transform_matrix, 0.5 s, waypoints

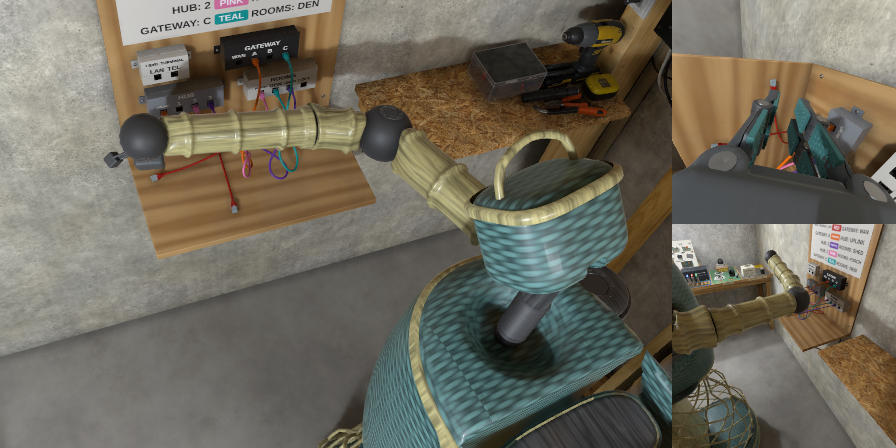R 799 295 1047, 49 -15 -86, 83 -24 51, 23. Base. Camera -175 522 2260, 45 -35 -82, -46 -88 12
matrix: 0.287 0.826 0.486 0.799 0.958 -0.242 -0.154 0.295 -0.009 0.510 -0.860 1.047; gripper: 0.023
base: 0.000 0.000 0.000

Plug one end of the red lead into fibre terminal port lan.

matrix: -0.002 0.989 0.147 0.841 0.945 0.051 -0.324 0.271 -0.328 0.138 -0.934 0.969
